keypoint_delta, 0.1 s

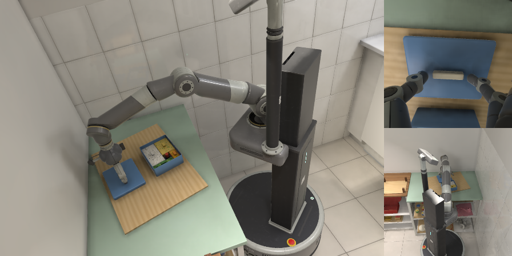R -499 962 889, 1 100 0, -50 0 87, 81, tips 0 -53 176, 30 124 157, 0 51 178, -30 124 157. Base. Camera 1019, -11 64 76, 99 16 0

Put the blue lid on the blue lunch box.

R501510501501500495496500503t500500500i500500500m500500500r500500501 B500500500
